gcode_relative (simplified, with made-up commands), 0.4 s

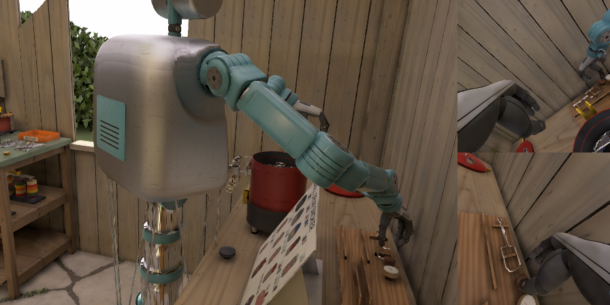R 446 -521 893, -1 4 -100, 94 -33 -2, 45, tips 15 17 125, 21 76 126, 4 77 126. L 490 -189 1126, 22 -22 -95, -63 71 -31, 21, tips 15 -29 125, 21 -64 125, 4 -65 125. Base. Camera -555 -914 1401, 64 72 -27, 76 -65 6

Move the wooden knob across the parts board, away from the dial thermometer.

T1 G91 G1 X-3.0 Y-6.9 Z-5.5 A-1.6 B-0.3 C-0.2 S45.1
T2 G91 G1 X0.0 Y0.0 Z0.0 A0.0 B0.0 C0.0 S20.5
